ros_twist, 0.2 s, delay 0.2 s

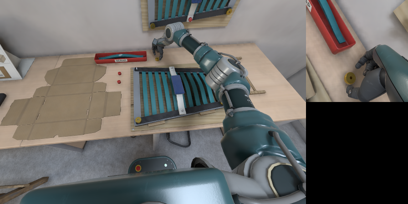R 749 -100 29, -1 0 -100, 86 50 -1, 27, tips 15 18 124, 15 76 125, 6 44 74, -10 40 66, -21 39 59. Base. Head -6 60. Camera 121 -9 534, 49 -5 -87, -10 -100 0

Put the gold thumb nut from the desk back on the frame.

twist: {linear: {x: 0.001, y: -0.001, z: -0.032}, angular: {x: 0.00, y: 0.00, z: 0.00}}
gripper: {position: 0.022}
thumb: {thumb_x: 0.006, thumb_y: -0.004, thumb_z: 0.000}
index: {index_x: 0.000, index_y: 0.000, index_z: 0.000}
middle: {middle_x: 0.000, middle_y: 0.000, middle_z: 0.000}
ring: {ring_x: 0.000, ring_y: 0.000, ring_z: 0.000}
little: {little_x: 0.000, little_y: 0.000, little_z: 0.000}
cmd_vel: {linear: {x: 0.000, y: 0.000}, angular: {z: 0.00}}
head: {pan: 0.00, tilt: 0.00}
